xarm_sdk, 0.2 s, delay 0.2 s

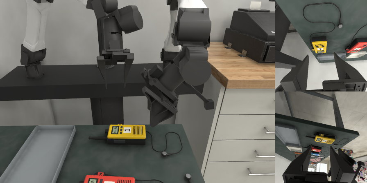R 322 53 127, 57 3 -82, -7 100 -1, 54. L 448 154 90, -6 -65 -76, 100 -8 -1, 75. Camera 885 62 393, -88 10 -46, 10 99 2
right.set_servo_cartesian([322.2, 52.6, 127.1, -179.2, 34.6, -175.4])
right.set_gripper_position(612)
left.set_servo_cartesian([448.0, 154.2, 90.2, -179.1, 40.5, 86.1])
left.set_gripper_position(850)

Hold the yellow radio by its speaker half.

right.set_servo_cartesian([321.9, 52.1, 127.1, -179.1, 34.5, -175.4])
left.set_servo_cartesian([448.4, 146.9, 86.8, -180.1, 40.6, 84.8])
